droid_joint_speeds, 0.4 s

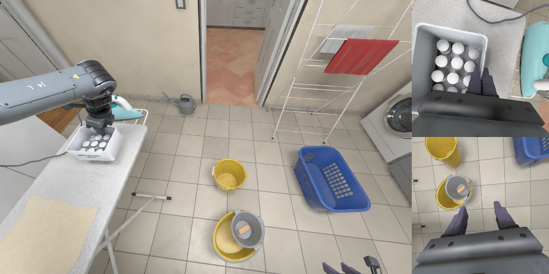R joints 32 106 -100 124 -1 -16 -98, 212 -490 745, 37 4 -93, 11 -99 0, 60. L joints 120 35 -142 73 -80 12 33, 565 490 998, -3 43 -90, 100 7 1, 8. Torso joints 449. Base. Head 7 54. Camera 232 8 1492, 58 7 -81, 12 -99 0

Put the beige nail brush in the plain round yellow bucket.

[0.00, 0.00, 0.00, 0.00, 0.00, 0.00, 0.00, 0.36, 0.62, 0.13, -0.03, 0.76, -0.13, 0.02, -0.05, 1.00, 0.002, 0.001, 0.000, 0.000, 0.00, 0.00]
